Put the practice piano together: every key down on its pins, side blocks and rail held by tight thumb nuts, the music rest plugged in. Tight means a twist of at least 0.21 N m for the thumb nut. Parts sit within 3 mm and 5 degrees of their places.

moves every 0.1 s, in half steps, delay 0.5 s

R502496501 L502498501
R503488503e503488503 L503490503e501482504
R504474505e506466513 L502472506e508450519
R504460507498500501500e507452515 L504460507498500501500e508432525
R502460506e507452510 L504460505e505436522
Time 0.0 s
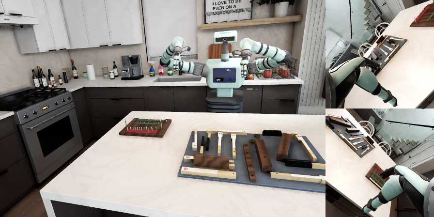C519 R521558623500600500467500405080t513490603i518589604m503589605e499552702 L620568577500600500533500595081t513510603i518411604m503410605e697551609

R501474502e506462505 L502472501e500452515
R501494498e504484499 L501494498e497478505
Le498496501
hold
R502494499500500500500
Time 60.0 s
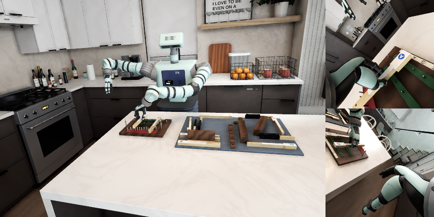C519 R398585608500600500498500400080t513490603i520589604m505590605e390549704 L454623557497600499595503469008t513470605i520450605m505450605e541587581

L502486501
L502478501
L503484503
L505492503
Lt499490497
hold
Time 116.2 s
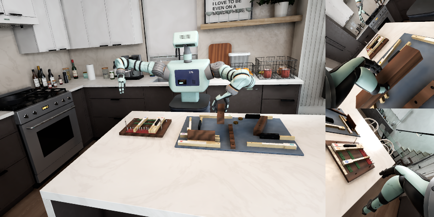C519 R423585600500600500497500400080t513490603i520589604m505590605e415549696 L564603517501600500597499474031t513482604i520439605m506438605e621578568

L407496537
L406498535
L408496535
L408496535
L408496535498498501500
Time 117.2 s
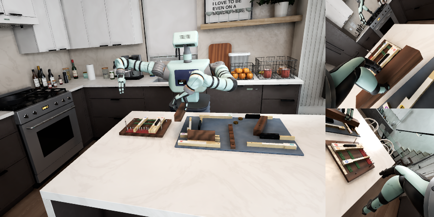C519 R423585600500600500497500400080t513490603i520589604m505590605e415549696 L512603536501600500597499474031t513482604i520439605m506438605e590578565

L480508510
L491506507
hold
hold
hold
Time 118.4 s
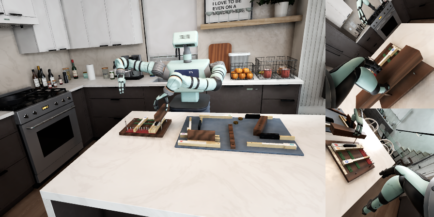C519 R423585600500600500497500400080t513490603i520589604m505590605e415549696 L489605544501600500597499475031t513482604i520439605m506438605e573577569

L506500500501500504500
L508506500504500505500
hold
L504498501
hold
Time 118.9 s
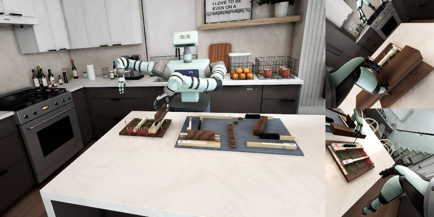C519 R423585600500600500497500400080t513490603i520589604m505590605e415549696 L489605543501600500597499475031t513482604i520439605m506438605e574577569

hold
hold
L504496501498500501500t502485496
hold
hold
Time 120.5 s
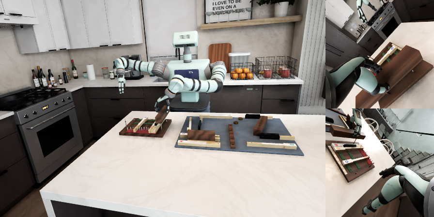C519 R423585600500600500497500400080t513490603i520589604m505590605e415549696 L490608543499600501597502475031t513482604i520439605m506438605e575580569

hold
L503486503
L503478503
L502482501
hold
hold
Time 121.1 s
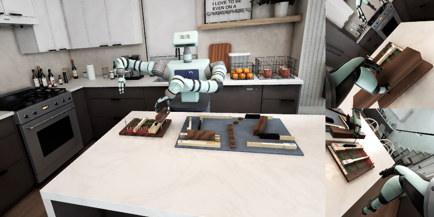C519 R423585600500600500497500400080t513490603i520589604m505590605e415549696 L490609543499600500597501475031t513482604i520439605m506439605e575580569

hold
L501496504498500501500
L498496507496502501500
hold
hold
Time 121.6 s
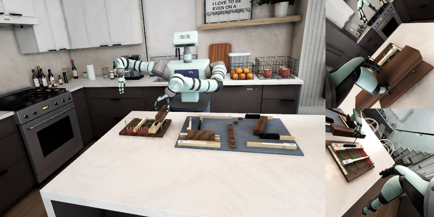C519 R423585600500600500497500400080t513490603i520589604m505590605e415549696 L490606543499600501597501475031t513482604i520439605m506438605e575579568

L502496501
hold
hold
hold
L504500501501500502500
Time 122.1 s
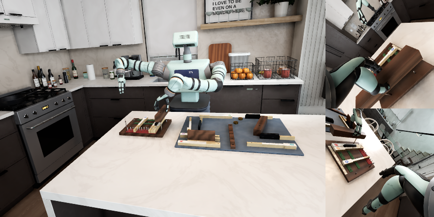C519 R423585600500600500497500400080t513490603i520589604m505590605e415549696 L490606543498600499597501474031t513482604i520439605m506438605e575579568

L504504501502500501500
L504506501
L503504503
L503502503
L502502501
Lt500485497m499507499
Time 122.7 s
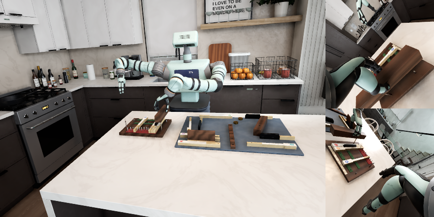C519 R423585600500600500497500400080t513490603i520589604m505590605e415549696 L490607543498600499597502474031t513482604i520439605m506438605e575580569

hold
hold
hold
hold
L503500503502500499500
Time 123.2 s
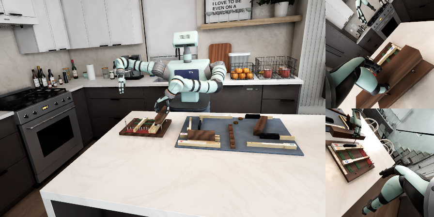C519 R423585600500600500497500400080t513490603i520589604m505590605e415549696 L490609543498600500597502474031t513482604i520439605m506438605e575581569

L503504503
L503504503502500499500
L503504503
L502504501
L502502501
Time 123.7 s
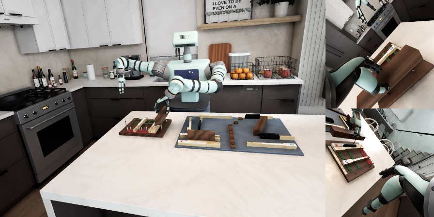C519 R423585600500600500497500400080t513490603i520589604m505590605e415549696 L490609543498600500597502474031t512483604i520439605m505439605e575581569

L505500503
hold
hold
hold
hold
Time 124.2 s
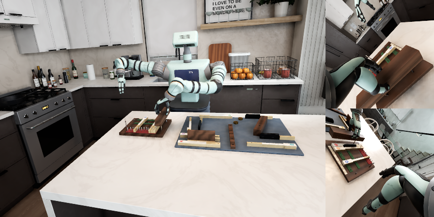C519 R423585600500600500497500400080t513490603i520589604m505590605e415549696 L489612543498600502597502474031t512483604i520439605m505439605e574582569

L502504501
L502514501500498500500
L502516501
L502514501501498502500
hold
L503500503
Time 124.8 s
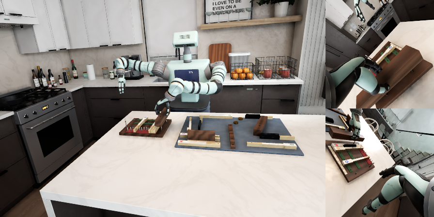C519 R423585600500600500497500400080t513490603i520589604m505590605e415549696 L490612543498600502597502474031t512483604i520439605m505439605e574582569

hold
hold
hold
L508498500498502501500
L512500499
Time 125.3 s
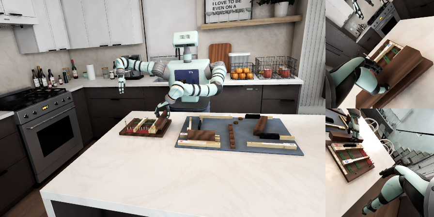C519 R423585600500600500497500400080t513490603i520589604m505590605e415549696 L490616543498600502597503475031t512483604i520439605m505439605e575585570

L510500499
Lt504486497m500508497
R504496501 L504496501
hold
hold
hold
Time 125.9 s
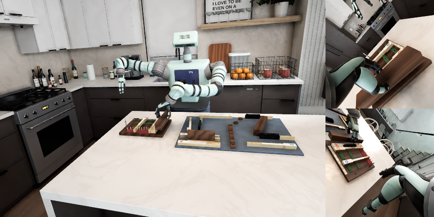C519 R423585600500600500497500400080t513490603i520589604m505590605e415549696 L491617543498600501597502475031t511482604i520439605m505438606e576586570

L502496501500494500500
L501496502502490499500
L499498502504488501500
L499498502504488501500
hold
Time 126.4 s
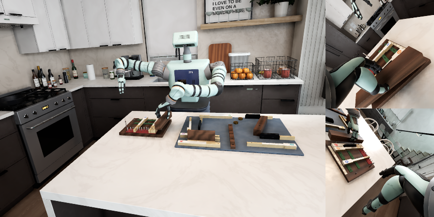C519 R423585600500600500497500400080t513490603i520589604m505590605e415549696 L491617543498600501597502474031t511482604i520439605m506438605e576586570

Lt505486497i499509498
hold
hold
hold
L504506499504498499500
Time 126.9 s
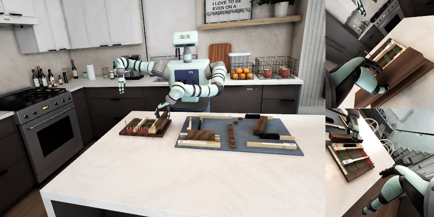C519 R423585600500600500497500400080t513490603i520589604m505590605e415549696 L490617543498600504598503482031t511482604i520439605m506438605e576586570

L504516499506498498500
L504514501
L504508501500500500500
L504510501
L504514501
L504512501
hold
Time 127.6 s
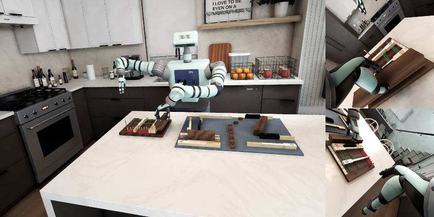C519 R423585600500600500497500400080t513490603i520589604m505590605e415549696 L490620543498600506598503483031t513482604i520439605m506438605e575587570

hold
hold
L504506501
hold
hold
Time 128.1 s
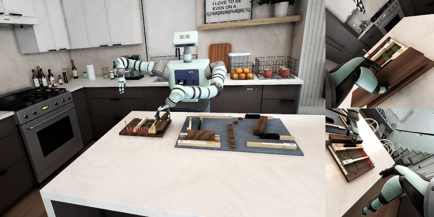C519 R423585600500600500497500400080t513490603i520589604m505590605e415549696 L490621543498600506598503483031t514483604i520439605m506438605e575587570

L504506501t501492499i499504499m500504499
Lt501500500i500501500m500501500
Lt500501500i500499500m500499500
Lt500502500i500498500m500499500
Li500497500m500498500
Lt500502500i500497500m500497500
Lt500503500i500497500m500496500
Lt500503500i500497500m500498500
Lt499502500
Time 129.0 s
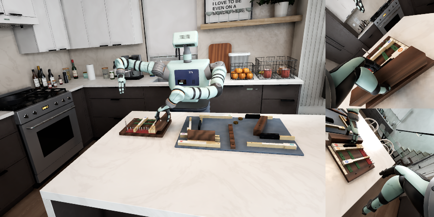C519 R423585600500600500497500400080t513490603i520589604m505590605e415549696 L490622543498600506598503483035t514485605i520438605m506436605e575588570

hold
hold
hold
L503494503496504501500
L503490503492508500500
L504488505491510498500
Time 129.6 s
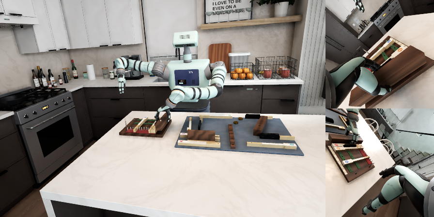C519 R423585600500600500497500400080t513490603i520589604m505590605e415549696 L490622543498600506598503483042t513488605i520434605m506433605e575588570

L504488505491512498500
L501488504491510498500
L501490504493506498500
L503494503496504499500
hold
hold
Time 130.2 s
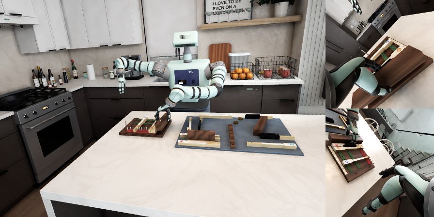C519 R423585600500600500497500400080t513490603i520589604m505590605e415549696 L490621543499600501597501477042t513488605i520433605m506433605e575587570

Lt500497500i500503500m500502500
Lt500494500i500505500m500505500
hold
Lt500495500i500505500m500505500
Lt499500500i499500500m500505500
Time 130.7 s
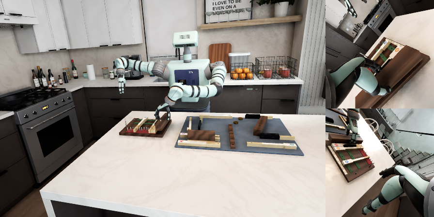C519 R423585600500600500497500400080t513490603i520589604m505590605e415549696 L490620543500600496596499472042t513488605i520433605m506433605e575586570

Lt500498500i500501500m499501500
Lt500491498i499503499m499502499
Lt501485497i499507499m499504499
Lt501484496m500506498
Li500509499m500508498
hold
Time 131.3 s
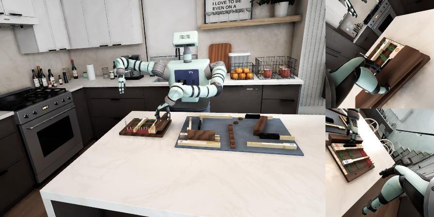C519 R423585600500600500497500400080t513490603i520589604m505590605e415549696 L490620543500600496596499472034t513485605i520438605m506438605e575586570

Lt501486497
hold
L502494501
L502492501
L503490503
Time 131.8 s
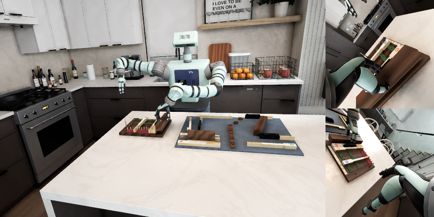C519 R423585600500600500497500400080t513490603i520589604m505590605e415549696 L490620543500600496596499472031t513482604i520438606m505438605e575586570

L503490503
hold
hold
hold
hold
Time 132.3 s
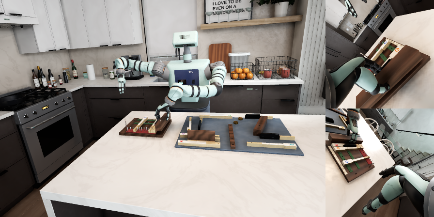C519 R423585600500600500497500400080t513490603i520589604m505590605e415549696 L490620543500600496596499472031t513482604i520439606m505438605e575586570

L502492501504498501500
L502490499507496502500
L502490499507498502500
L502490501507498502500
hold
L502494501
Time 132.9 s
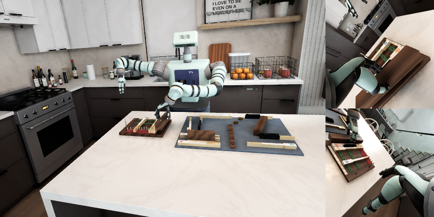C519 R423585600500600500497500400080t513490603i520589604m505590605e415549696 L490619543500600497596499472031t513482604i520439606m505439605e575586570

hold
hold
hold
L502496501502498499500
L502498501504498499500
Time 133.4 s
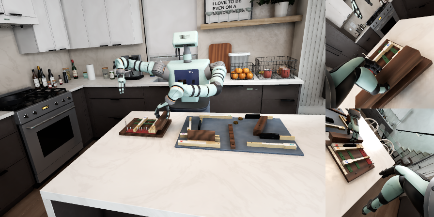C519 R423585600500600500497500400080t513490603i520589604m505590605e415549696 L489617543498600502597502474031t513482604i520439606m505439605e574585570

L502506501
L502512501
L505510503
L505506503498500501500
L502506501
L503506503
L503504503
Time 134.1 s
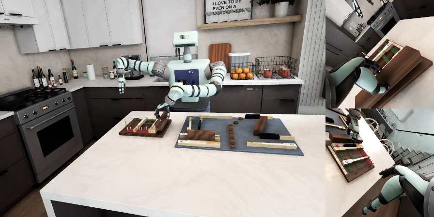C519 R423585600500600500497500400080t513490603i520589604m505590605e415549696 L489619543499600504597502475031t513482604i520439606m505439605e573586571

hold
hold
Lt503485497i498508498
hold
hold
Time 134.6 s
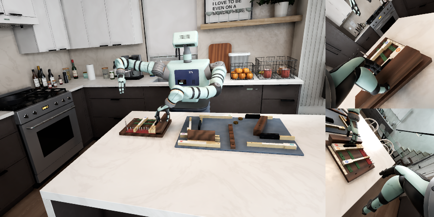C519 R423585600500600500497500400080t513490603i520589604m505590605e415549696 L489622543499600503597502475031t513482604i520439606m505439605e574588571

L502500501
L502504501
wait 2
L502498501
hold
Lt502488498i499506499m500505499
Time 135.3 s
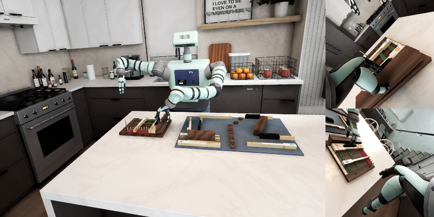C519 R423585600500600500497500400080t513490603i520589604m505590605e415549696 L489623543499600503597502475031t513483604i519439605m505439605e574588571

Lt501496500i500502500m500502500
Lt500501500i500499500m500499500
Lt500501500i500499500m500499500
Lt500502500i500498500m500498500
Lt500502500i500497500m500497500
Lt500504500i500495500m500495500
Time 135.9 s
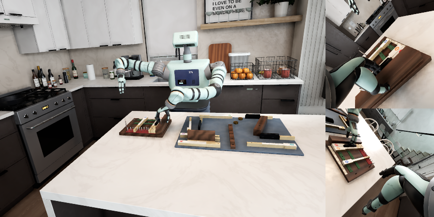C519 R423585600500600500497500400080t513490603i520589604m505590605e415549696 L489624543499600503597502475032t513483605i519439606m506439605e573588571

hold
hold
Lt500501500
hold
hold
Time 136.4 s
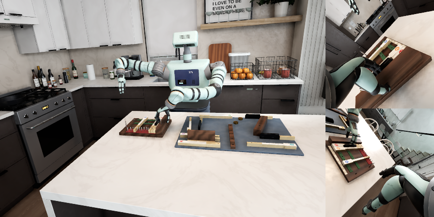C519 R423585600500600500497500400080t513490603i520589604m505590605e415549696 L489624543499600503597502475039t513487605i519435606m506435606e573588571

L505480503t500493500i501506500m500506500
L511466503t500487500i501511500m500511500
L537472500498498501500t500491500i500509500m500509500
L565484496498494501500t500494499i499503499m500503499
L588492494500492500500t501490497i499506498m499505498
L600496494500492500500t500499500i500503500m500503500
L602498494499492498500t500499500i500501500m500501500e595506496
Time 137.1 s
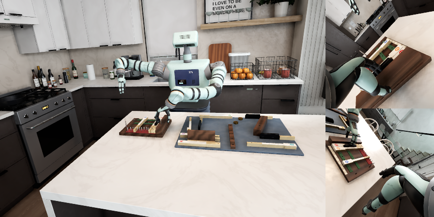C519 R423585600500600500497500400080t513490603i520589604m505590605e415549696 L490621543499600503597502475038t513486605i520435606m506436606e575587570

L598500495499494498500t500496499i500502500m500502500
L588504496499494498500t500501500i500501500m500500501
L576508495501494498500t500498500m500502500
L553514495501496498500t500494499i500503500m500504499
L530518498t500502501i500500501m500499500
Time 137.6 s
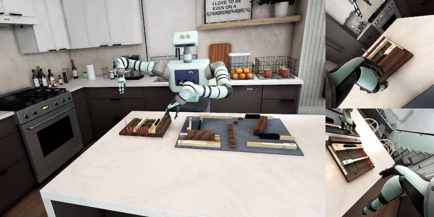C519 R423585600500600500497500400080t513490603i520589604m505590605e415549696 L510619541498600501598502481017t513475604i520445605m505445605e598590568

L515512500i500499500m500498500
hold
hold
hold
hold
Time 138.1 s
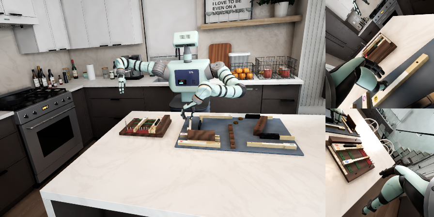C519 R423585600500600500497500400080t513490603i520589604m505590605e415549696 L529621540500600500599500486012t513472603i520447605m505448605e613592570

L504510505
L504522507
L502526508
L502526506
L503524503
L503518503
